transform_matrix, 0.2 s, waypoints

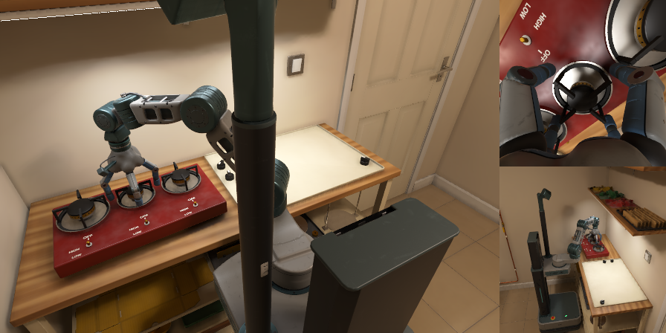R 519 321 105, 0 0 -100, 100 5 0, 127, tips 0 -73 157, 73 0 158, 0 73 158, -73 0 157. Base. Camera -341 304 711, 74 -35 -57, -45 -89 -3
matrix: -0.045 0.999 0.000 0.519 0.999 0.045 0.004 0.321 0.004 0.000 -1.000 0.105; gripper: 0.127; thumb: 0.000 -0.073 0.157; index: 0.073 0.000 0.158; middle: 0.000 0.073 0.158; ring: -0.073 0.000 0.157
base: 0.000 0.000 0.000

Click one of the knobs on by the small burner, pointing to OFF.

matrix: -0.045 0.999 0.000 0.519 0.999 0.045 0.004 0.321 0.004 0.000 -1.000 0.117
